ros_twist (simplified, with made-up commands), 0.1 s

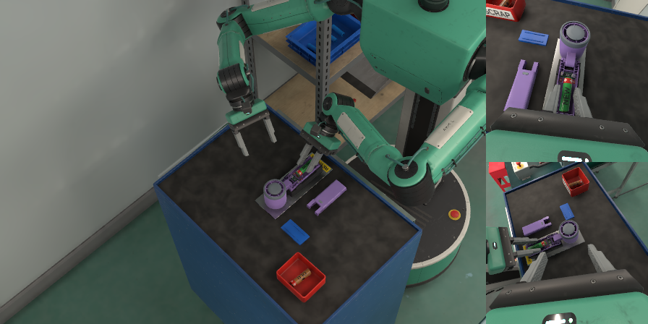R 536 -229 1135, 24 58 -78, 93 -38 0, 80. L 454 -125 1020, 65 -8 -76, -14 -99 -1, 27. Camera 1341 544 2788, -37 -39 -84, -63 77 -8

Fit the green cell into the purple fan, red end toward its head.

right_twist: {linear: {x: 0.000, y: 0.000, z: 0.000}, angular: {x: 0.00, y: 0.00, z: 0.00}}
right_gripper: {position: 0.080}
left_twist: {linear: {x: 0.000, y: 0.000, z: 0.000}, angular: {x: 0.00, y: 0.00, z: 0.00}}
left_gripper: {position: 0.032}
